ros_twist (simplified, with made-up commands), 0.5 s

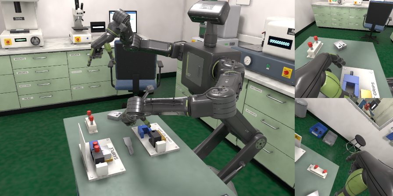R 561 -53 308, 0 0 -100, 100 0 0, 72, tips 15 -12 123, 15 105 124, 6 43 75, -10 40 66, -21 39 60. L 433 144 81, -54 -27 -80, -47 88 2, 79, tips 15 0 124, 24 -94 125, 6 -94 126, -10 -40 66, -22 -39 59. Base. Camera 729 1055 611, -31 -86 -40, -94 33 2

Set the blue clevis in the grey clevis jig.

right_twist: {linear: {x: 0.000, y: 0.000, z: 0.000}, angular: {x: 0.00, y: 0.00, z: 0.00}}
right_gripper: {position: 0.072}
right_thumb: {thumb_x: 0.000, thumb_y: 0.000, thumb_z: 0.000}
right_index: {index_x: 0.000, index_y: 0.000, index_z: 0.000}
right_middle: {middle_x: 0.000, middle_y: 0.000, middle_z: 0.000}
right_ring: {ring_x: 0.000, ring_y: 0.000, ring_z: 0.000}
right_little: {little_x: 0.000, little_y: 0.000, little_z: 0.000}
left_twist: {linear: {x: 0.011, y: -0.001, z: -0.012}, angular: {x: -0.11, y: 0.33, z: -0.59}}
left_gripper: {position: 0.079}
left_thumb: {thumb_x: 0.000, thumb_y: 0.000, thumb_z: 0.000}
left_index: {index_x: 0.000, index_y: 0.000, index_z: 0.000}
left_middle: {middle_x: 0.000, middle_y: 0.000, middle_z: 0.000}
left_ring: {ring_x: 0.000, ring_y: 0.000, ring_z: 0.000}
left_little: {little_x: 0.000, little_y: 0.000, little_z: 0.000}
cmd_vel: {linear: {x: 0.000, y: 0.000}, angular: {z: 0.000}}
